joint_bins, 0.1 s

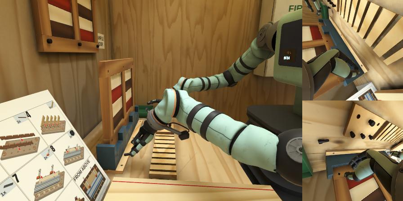R joints 16 50 -28 105 33 -41 -78, 545 -300 101, 95 -27 -15, 10 73 -67, 22, tips 13 22 104, 18 57 105, 4 57 105. L joints 38 19 -40 89 35 -75 -15, 555 76 63, 56 41 -72, -35 91 24, 3, tips 13 -27 105, 14 -49 106, 5 -37 58. Torso joints 317. Base. Camera 451 593 353, 9 -97 -24, -100 -9 -1

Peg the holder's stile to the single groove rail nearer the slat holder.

127 121 133 133 130 109 143 70 128 128 128 128 128 128 128 128 128 135 127 125 124 136 120 120 0 128 128 128 128 128 128 128 128 128 128 128 128 128
